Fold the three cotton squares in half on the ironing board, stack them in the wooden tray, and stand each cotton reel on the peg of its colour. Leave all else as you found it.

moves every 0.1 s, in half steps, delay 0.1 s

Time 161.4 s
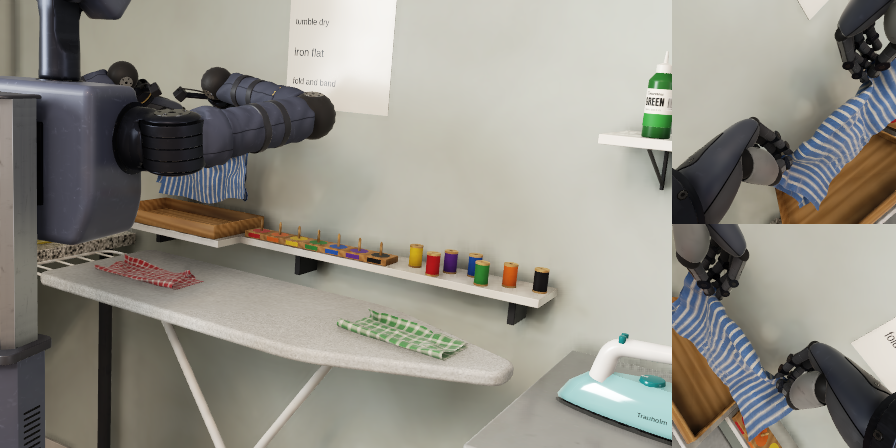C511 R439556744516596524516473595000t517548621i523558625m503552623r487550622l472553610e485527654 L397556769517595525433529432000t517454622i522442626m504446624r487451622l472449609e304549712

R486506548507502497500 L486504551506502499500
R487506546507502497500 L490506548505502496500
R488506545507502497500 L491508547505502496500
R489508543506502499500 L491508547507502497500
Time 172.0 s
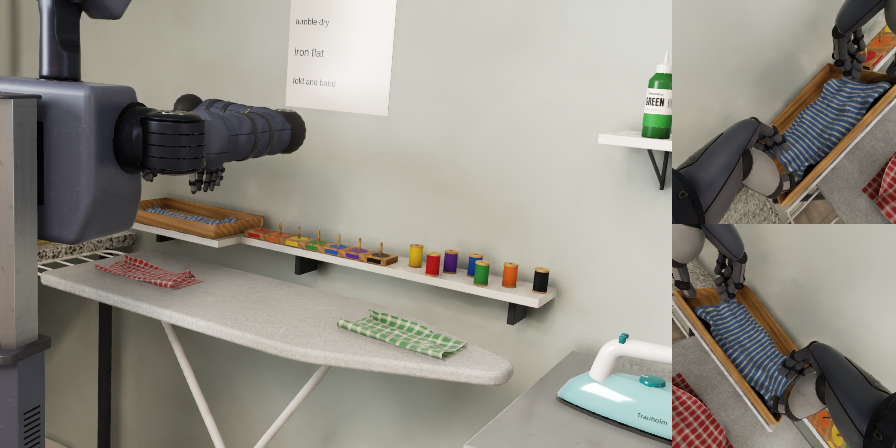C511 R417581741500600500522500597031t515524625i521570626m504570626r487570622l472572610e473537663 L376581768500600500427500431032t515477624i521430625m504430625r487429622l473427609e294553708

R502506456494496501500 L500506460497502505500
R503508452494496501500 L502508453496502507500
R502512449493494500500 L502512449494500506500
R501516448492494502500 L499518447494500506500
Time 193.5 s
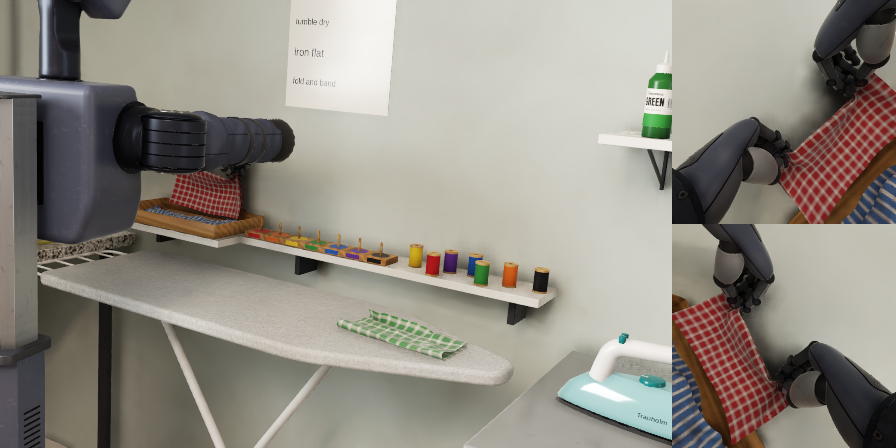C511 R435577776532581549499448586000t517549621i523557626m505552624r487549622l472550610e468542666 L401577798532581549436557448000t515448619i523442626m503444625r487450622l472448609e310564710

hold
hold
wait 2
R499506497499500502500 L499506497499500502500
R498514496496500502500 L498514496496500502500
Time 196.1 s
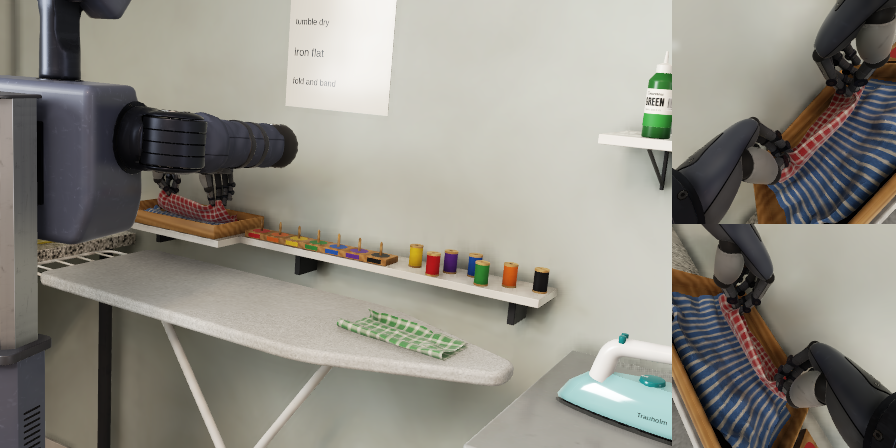C511 R424594760511598517507482598000t517550621i523557626m505552624r487549622l472550610e469545665 L391594782511598517427519434000t516448619i524443626m505444626r487450622l472448609e305562710

R491514485488500507500 L491514485488502507500e496490502
R491514485490500508500 L491512485490502508500
R491512485491500506500 L490512486490500508500
R493512486491500506500t503529481 L492512487491500506500
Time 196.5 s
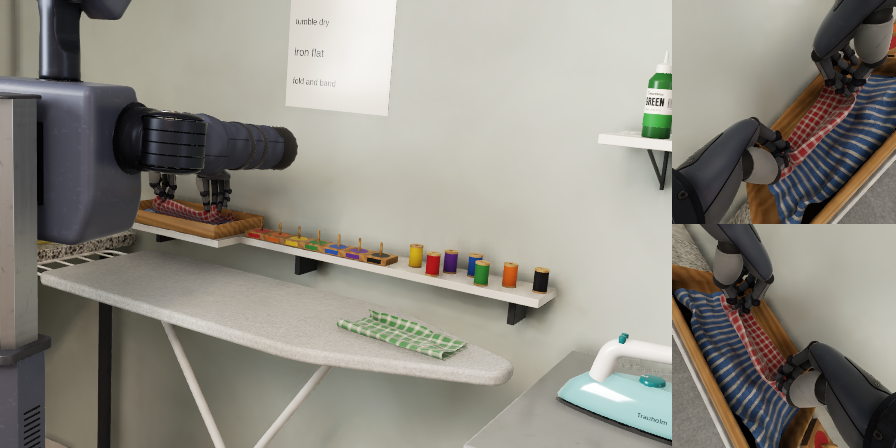C511 R422597756505599509508491599000t518549621i523557626m505552625r487549622l472550610e469546665 L388597778506599509426510434000t516448619i524443626m505443626r487450622l472448609e304561710

R492512487491500506500 L492512487491500506500
R493512488492500505500 L492512487491500506500
R492510490492500505500 L495510490492500505500
R494508491492500505500 L495508490492500505500
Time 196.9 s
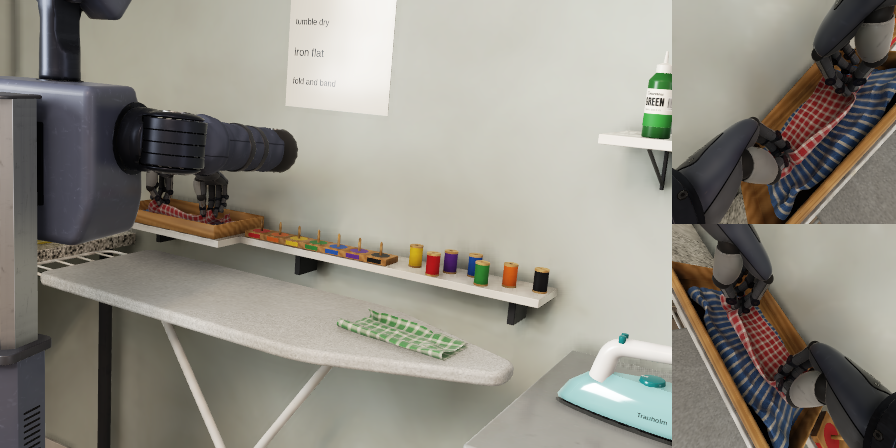C511 R420600753501600502509497600000t518550621i523557626m505552625r487549622l472550610e469547665 L386600775501600502426502433000t516448619i524443626m505443626r487450622l472448609e304561710

R495506492493500503500 L494508491493500503500
R495506492495500504500 L497506493496500502500
L498504496
R501500498 L499500497499500502500
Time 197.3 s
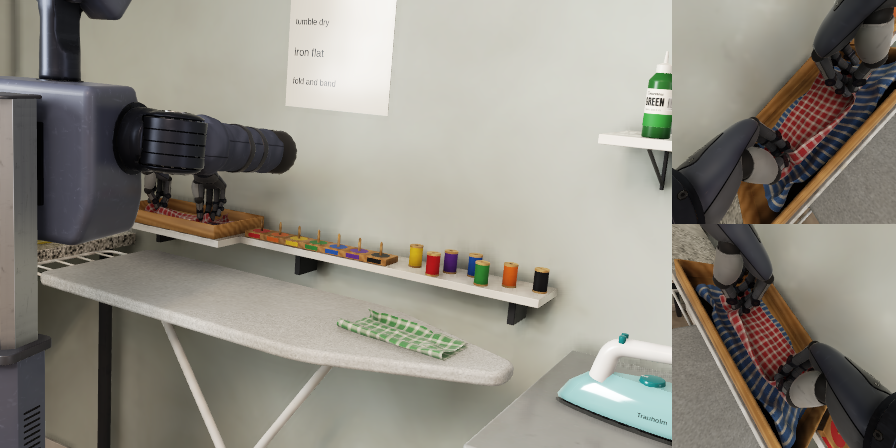C511 R419601751498600497509503600000t518550621i523557626m505552624r487549622l472550610e469548665 L385601773499600497426497433000t516448619i524443626m505443626r487450622l472448609e304561710

hold
hold
hold
hold
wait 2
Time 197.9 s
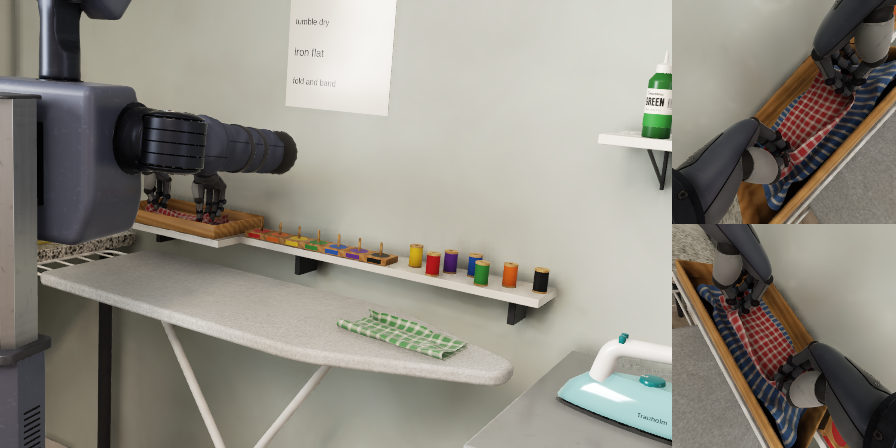C511 R419601751498600497509503600000t518550621i523558626m505552625r487549622l472550610e469548665 L385602772498600497426496433000t516448619i524443626m505443626r487450622l472448609e304561710

hold
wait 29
R497504493496500502500t503528482i496475488 L496504495496500502500t504476485i496524489
R495508490493500503500t501517491i497482493m500495497r500503500l500503500 L494506491495500504500t502487493i496517493m500509495r500498500l500498500
R495506492t498498500i498493497m500501499r500507500l500506500 L495504492496500502500t501505502i498506497m499503498r500494500l500494500
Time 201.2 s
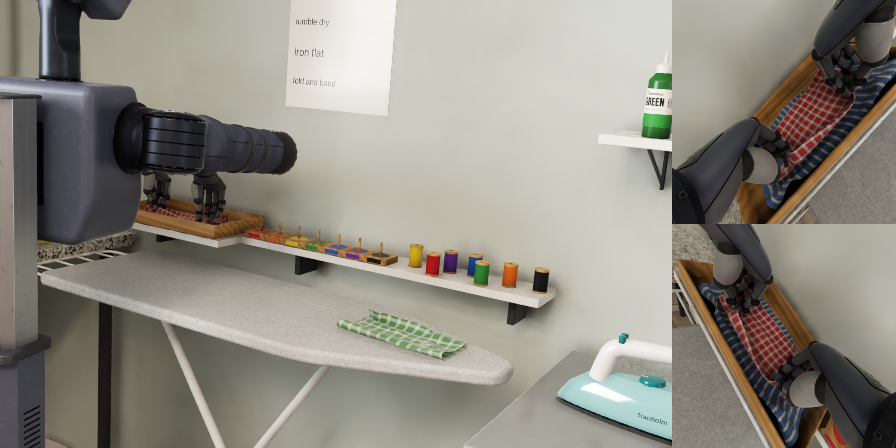C511 R418602750497600495509505600000t518550621i523557626m505553625r487549622l472551610e469548665 L384602772497600495426495433000t515448619i522442626m505443626r487450622l472448609e304561710

Rt497487503i498500499m500505500r500508500l500508500 L498502496t500516505i499500499m500499499r500492500l499493500
Rt498485504r500507500l500507500 Lt500518506l500494500
Rt498486504i498500499m500504501 Lt500520506i498502499m501499499l501497500
Rt500495502i499501500m500501501 Lt500509502m500499500
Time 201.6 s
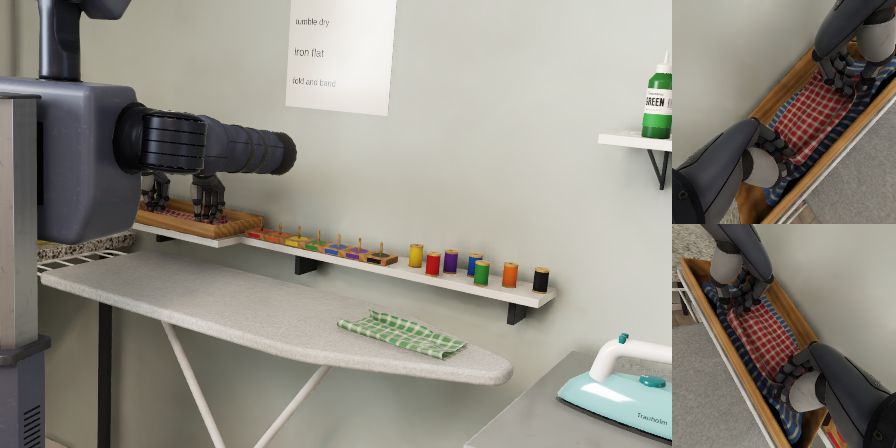C511 R418602750497600494508506599007t515535625i521557625m504558625r487558622l472560610e469548665 L384603771496600494426493433008t515465624i521442625m504443625r487442622l472440609e304561710

Rt500498500i500503500m500503500r500503500l500503500 Lt500503500i499498500m500496501r500497500l500497500
Lt500499500l500497500
Li500498500m500496501
Lt500499500m500498500
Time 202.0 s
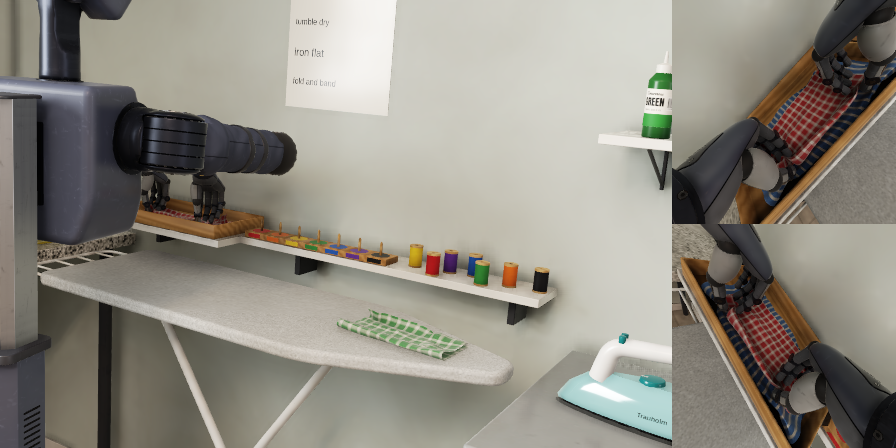C511 R418602750497600494508506599011t515534625i521560625m504560625r487561622l472562610e469548665 L384603771496600494426493433013t515467625i520440625m504439625r487439622l472437609e304561710

Rt500497500i500503500m500503500r500503500l500503500 Lt500502500i500496500m500496500r500497500l500497500
R498498499 Li500497500m500498499
L498498499m500499500
Li501500500m500501500
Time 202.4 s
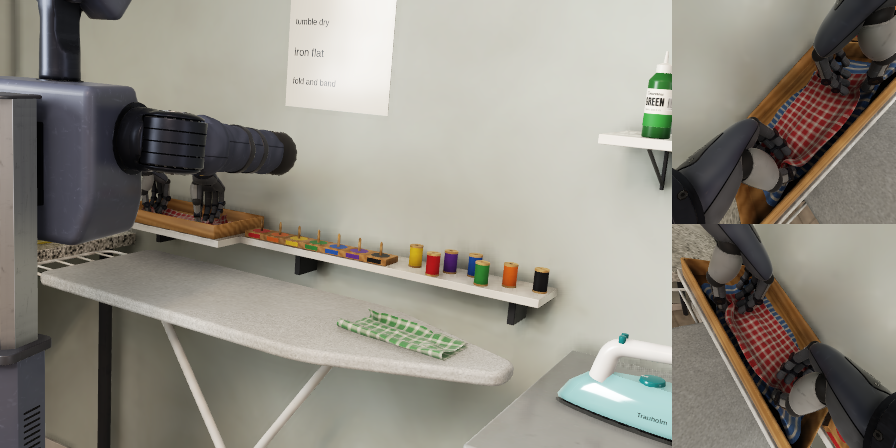C511 R418602749496600494509506599017t515531625i521563625m504563625r487563622l472565610e469548665 L384603771496600494426493433017t515469625i520437625m504436625r487437622l472435609e304561710

R501496498t500497500i500502500m500502500r500502500l500503500 L499496497t500503499i501498500m500499500r500498500l500498500
R499484497 L499484497m500498500
R497468493t500497500i500503500m500503500r500503500l500503500 L496468495503500499500t500504500i500497500m500497500r500497500l500497500
R493456488503500499500 L494454491
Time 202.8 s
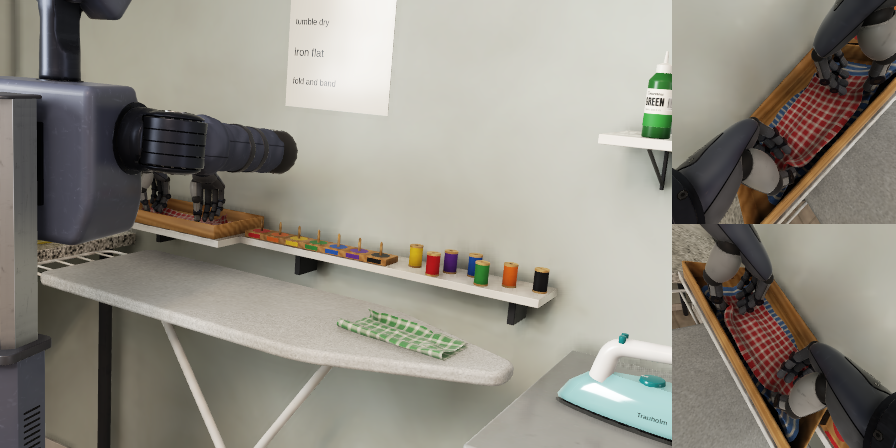C511 R417599749497600494509506599022t515528625i521565625m504566625r487566622l472568610e470547665 L383599770497600495426494433022t515472624i521435625m504434625r487434622l472432609e303560710

R490448486504500498500t500498500i500503500m500502500r500503500l500502500 L493448486504500498500t500503500i500497500m500498500r500497500l500497500
R489450483504500498500 L490450482i500498500
R489454483t501498500i500502500m500502500r500502500l500502500 L488456482503500499500t500502500i500498500m500498500r500498500l500498500
R489458481501500498500 L488458482504500498500
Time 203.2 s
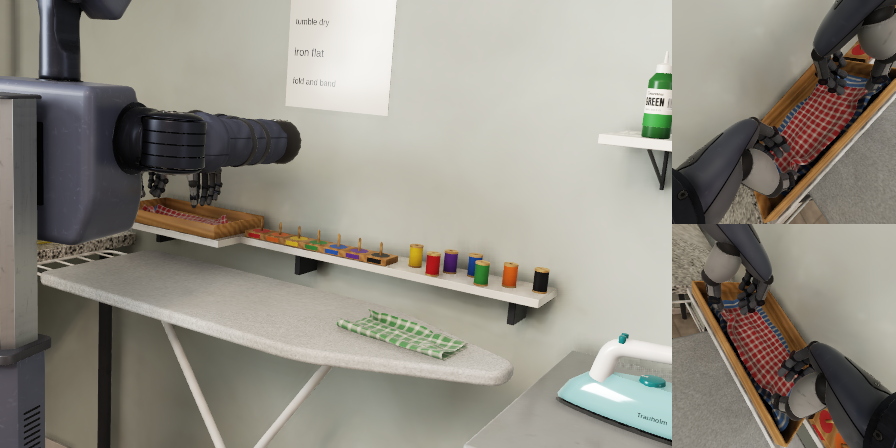C511 R415590746498600497509503600026t514526625i521568625m504567625r487569622l472570610e471542665 L382590768498600497426496433027t514474624i521432625m504432625r487432622l472430609e300557710

R487462480502500497500t500498500i500502500m500502500r500502500l500502500 L487462480t501502500i500498500m500498500r500498500l500498500
R487466480504500498500r500501500 L488466478501500498500i500499500
R487470480t500498500m500501500r500501500l501502500 L487470480501500498500t500501500i500499500
R489476481501500498500m500501500 L488474482501500498500m500499500
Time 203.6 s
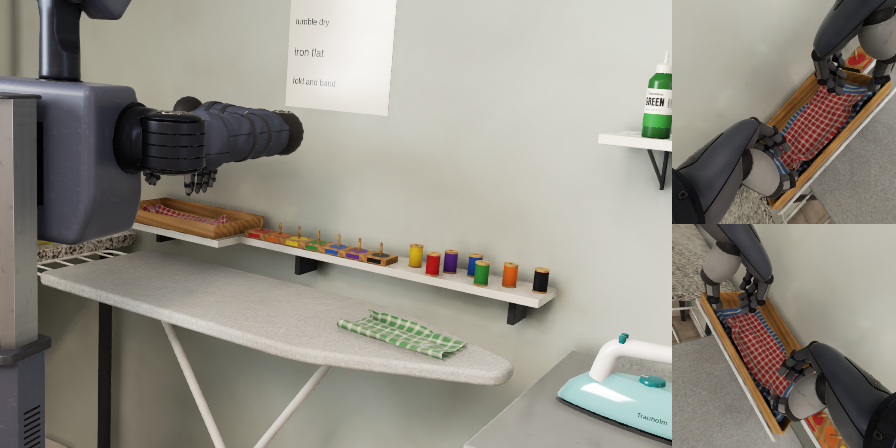C511 R413581742499600499509501600030t515524625i521570625m504570625r487570622l472572610e472537664 L379581763499600499426499433031t515476624i521430625m504430625r487430622l472428609e295555709

R491480485501500498500 L491480485
R494488491 L497490491
L499498497500500500500
L500500500
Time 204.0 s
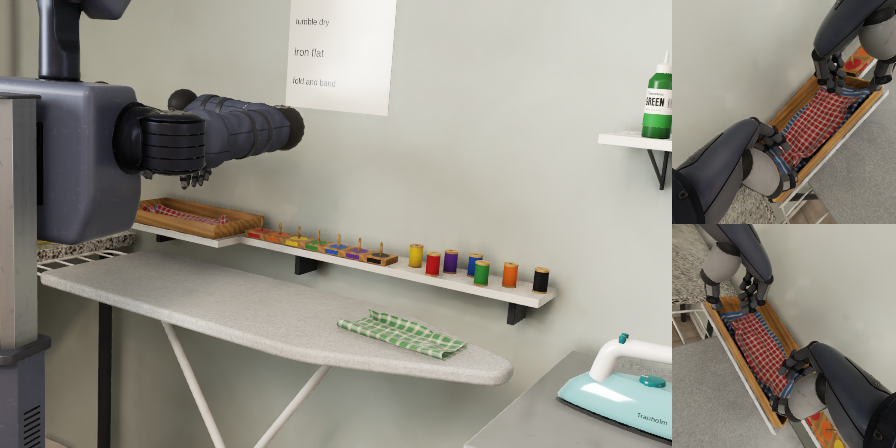C511 R411578739500600500509500600032t515523625i521570625m504570625r487571622l473573610e472535664 L377578761500600500426500433032t515477624i521430625m504430625r487429622l472428609e292553708

hold
hold
B500500494
B500500483
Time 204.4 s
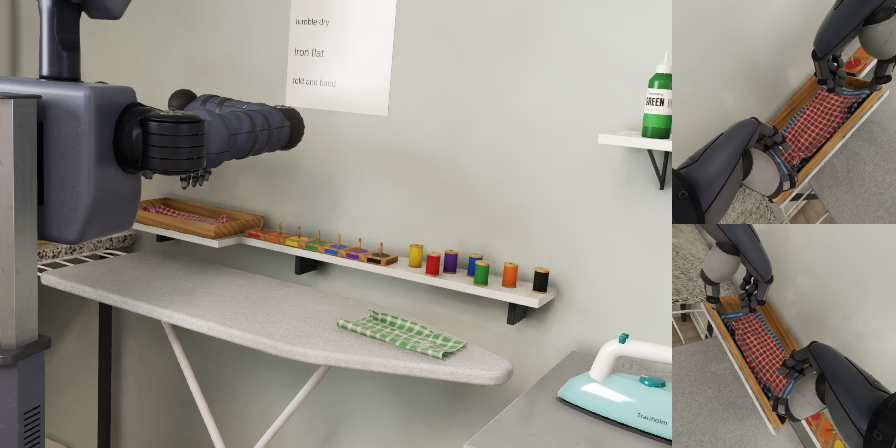C511 R411578739500600500509500600032t515523625i521570625m504570625r487571622l473573610e472535664 L377578761500600500426500433032t515477624i521430625m504430625r487429622l472428609e292553708

B500500471
R507500500 L506500499 B500500460
B500500450
R504500498 L506498499 B500500441
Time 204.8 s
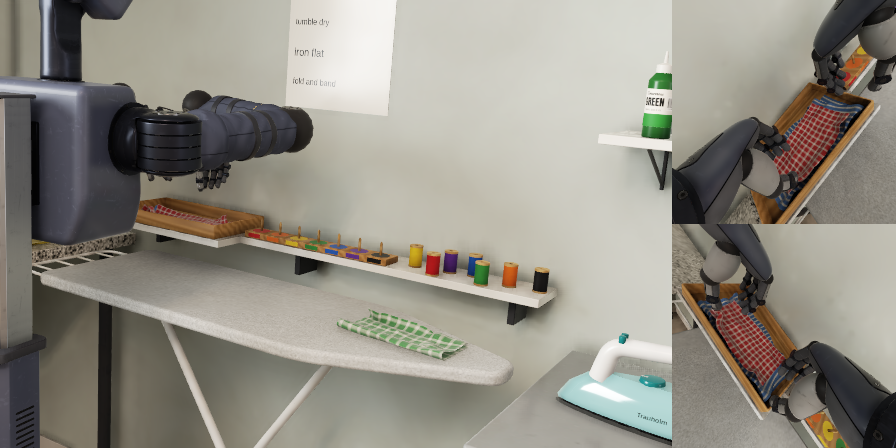C511 R428578734500600500521500598032t515523625i521570625m504570625r487571622l473573610e480535651 L397578759500600500418500442032t515477624i521430625m504430625r487429622l472428609e306553716

R502500497 B500500435
B500500429
L501500498 B499500425
B499500423
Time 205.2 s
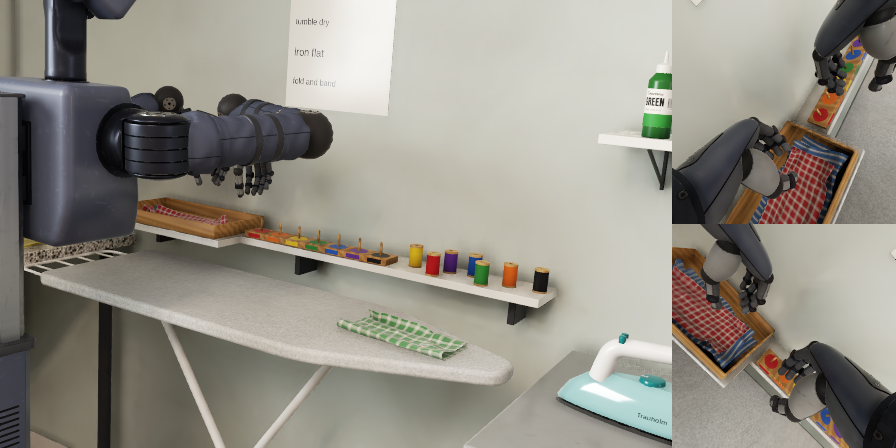C511 R456578718500600500541500591032t515523625i521570625m504570625r487571622l473573610e489535627 L431578750500600499408500461032t515477624i521430625m504430625r487429622l472428609e334553728

B500500424
B500500425
B499500429
B499500434
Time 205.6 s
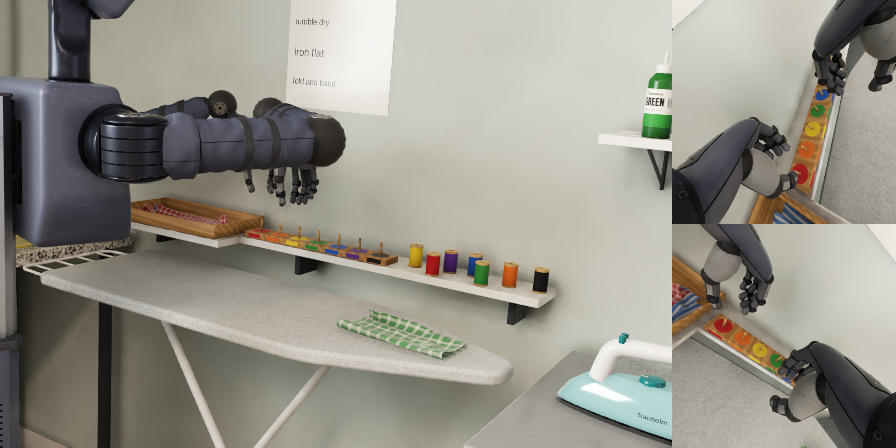C511 R479578699500600500559500581032t515523625i521570625m504570625r487571622l473573610e493535606 L461578735500600500402500480032t515477624i521430625m504430625r487429622l472428609e357553732

B500500442
B500500450
R499500502 B499500460
R498500503 L498500503 B499500471
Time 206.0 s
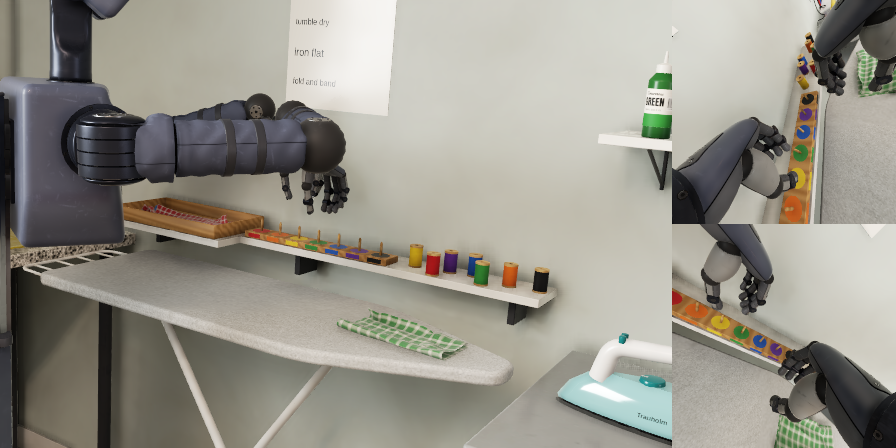C511 R495578679500600500571500570032t515523625i521570625m504570625r487571622l473573610e492535584 L483578717500600500400500497032t515477624i521430625m504430625r487429622l472428609e382553733

B500500483
R495498504 L495500504 B500500493
R498500503
hold
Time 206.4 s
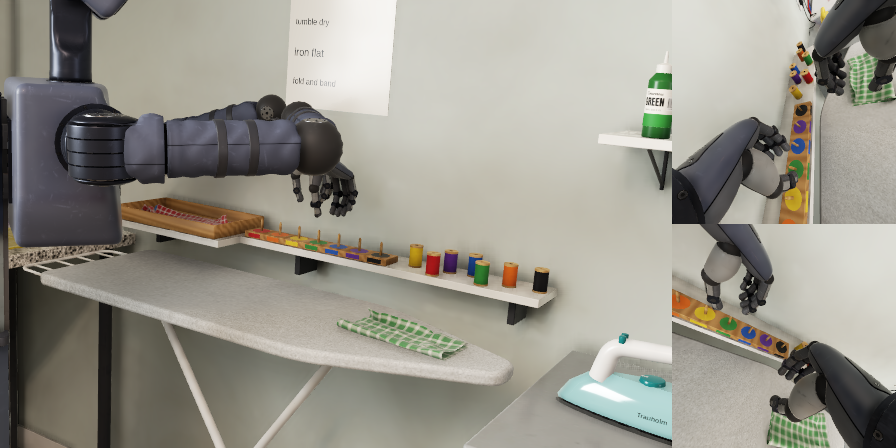C511 R498578674500600500575500567032t515523625i521570625m504570625r487571622l473573610e491535577 L488578713500600500400500502032t515477624i521430625m504430625r487429622l472428609e390553732

hold
hold
R502500497 L502500497
R507502490 L505502489500498500500
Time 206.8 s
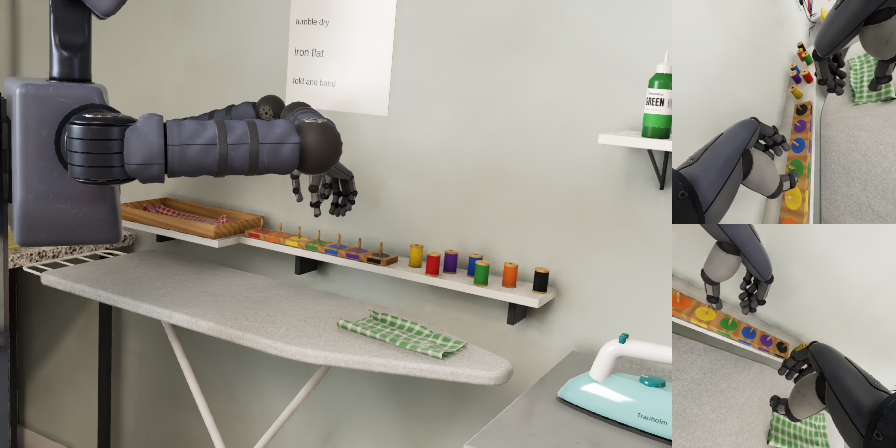C511 R498578674500600500575500567032t515523625i521570625m504570625r487571622l473573610e491535577 L488578713500600500400500502032t515477624i521430625m504430625r487429622l472428609e390553732

R515504481 L508504481
R523506472 L511504472500496500500
R526506467 L513506465500496500500
R527508463 L515508462500496500500
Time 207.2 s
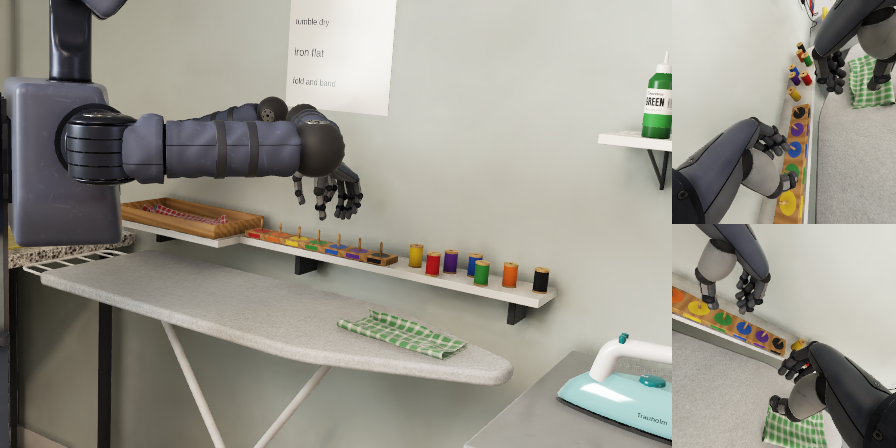C511 R502579668500600500575500567032t515523625i521570625m504570625r487571622l473573610e493536571 L490579707500600500400500499032t515477624i521430625m504430625r487429622l472428609e393554731

R527510463 L516510460500494500500
R531512460501498498500 L516510460502494501500
R534512458 L517512456501494503500
R537514455 L519514453499494502500
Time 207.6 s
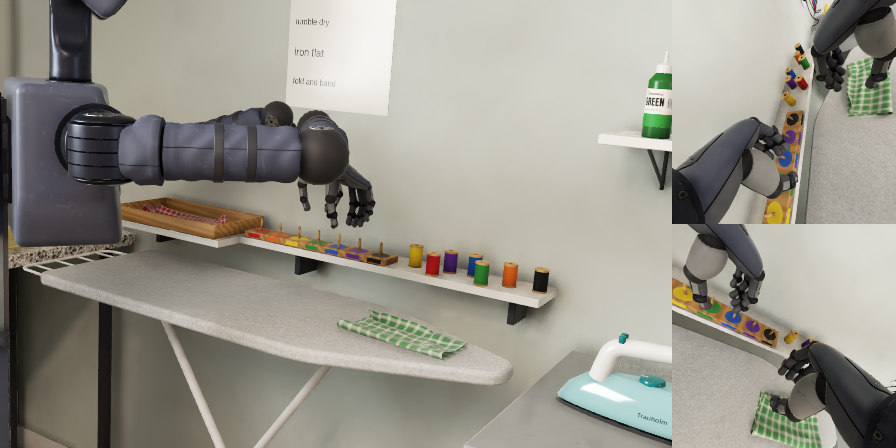C511 R509582660501600500574499567032t515523625i521570625m504570625r487571622l473573610e494538562 L494582698499600500400499494032t515477624i521430625m504430625r487429622l472428609e399556728

R537516455 L520516451500494500500
R538518453 L519518453500492500500
R538520453500498500500 L518520450499492502500
R539522454 L519522448501494503500
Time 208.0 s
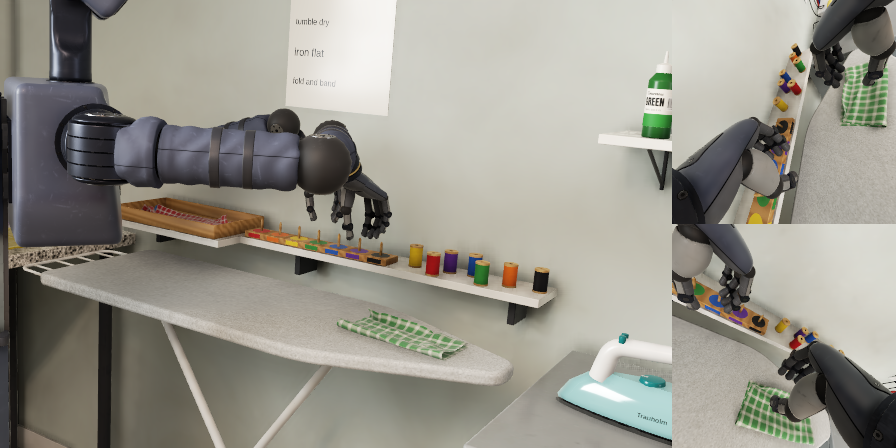C511 R517586649501600500574499568032t515523625i521570625m504570625r487571622l473573610e495540551 L498586687498600499401498489032t515477624i521430625m504430625r487429622l472428609e406558723

R540522452501498498500 L521522449501494503500e535504475
R542522451 L521522449501492503500
R539524451 L520522451500492500500
R539526454 L520526451499494502500
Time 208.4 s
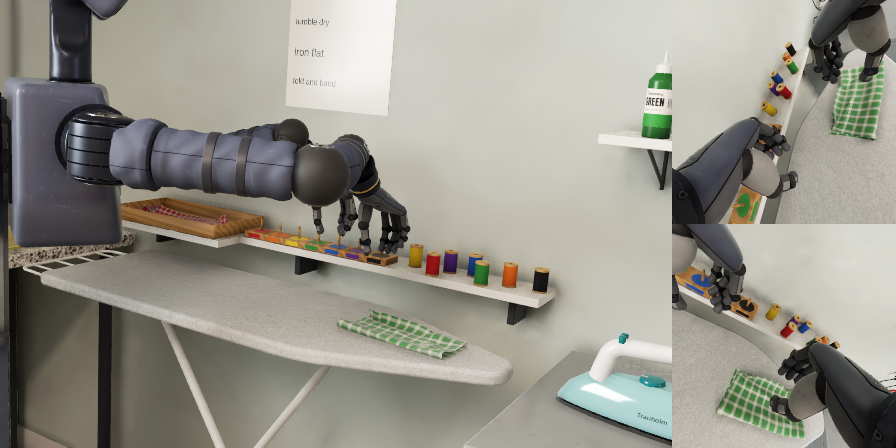C511 R525590640501600501573498568032t515523625i521570625m504570625r487571622l473573610e494542544 L502590677496600499401496484032t515477624i521430625m504430625r487429622l472428609e413559718

R538528456501498498500 L520528451501494503500
R538528456 L519528453501494503500
R537530455 L519530453499494504500
R534532458 L518530454498494503500
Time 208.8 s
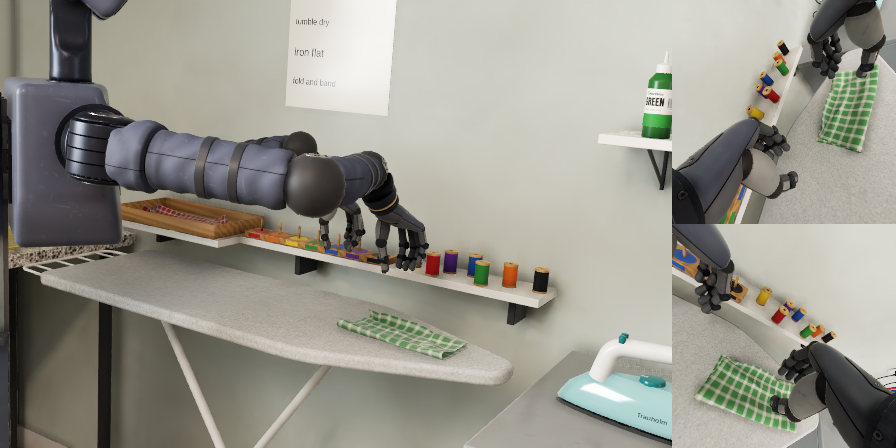C511 R535597629502600502572498569032t515523625i521570625m504570625r487571622l473573610e492546534 L507597666493600499402493479032t515477624i521430625m504430625r487429622l472428609e422562709

R535532461501498498500 L516532458498494503500
R531532463 L516532460499494504500
R530530465 L517532463499494504500e525504466
R528530468 L514530464498496503500
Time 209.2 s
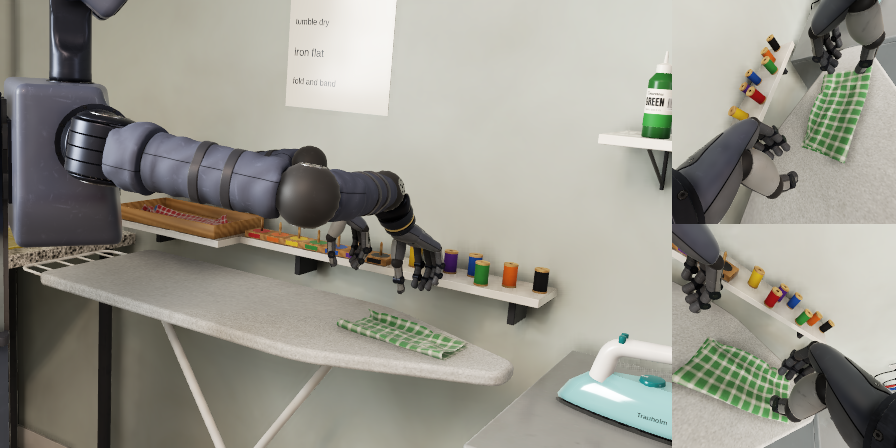C511 R541603622503600502572497570032t515523625i521570625m504570625r487571622l473573610e491548530 L510603657491600498404490475032t515477624i521430625m504430625r487429622l472428609e426565702

R527530470500498500500 L513528465498496503500
R525526473 L512528470501496503500
R521524475503498499500 L512526474501496503500
R519522479 L510522478
